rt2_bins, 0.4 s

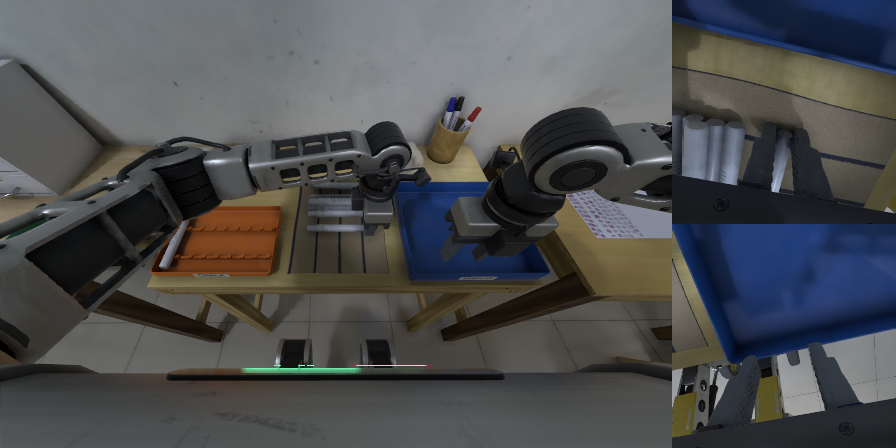R 283 -217 95, 0 0 -100, -1 -100 0, 45. L 389 -76 17, 0 0 -100, -100 0 0, 16. Base. Head 0 56. Camera 111 0 441, 56 0 -83, 0 -100 0

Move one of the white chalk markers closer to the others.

0 128 128 128 128 128 128 150 128 127 140 128 128 128 232 128 128 128 128 128
